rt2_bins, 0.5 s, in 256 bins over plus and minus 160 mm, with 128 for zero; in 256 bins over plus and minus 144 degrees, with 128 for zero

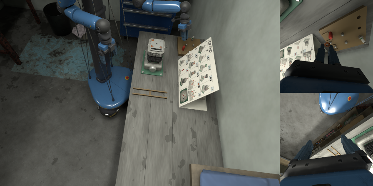R 218 -221 192, 10 0 -99, 0 100 0, 94. L 487 313 146, 34 -4 -94, 13 99 0, 16. Base. Camera 774 -759 1046, -25 45 -86, 80 59 8

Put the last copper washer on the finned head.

0 128 128 128 128 128 128 0 93 48 169 128 128 132 255 128 128 128
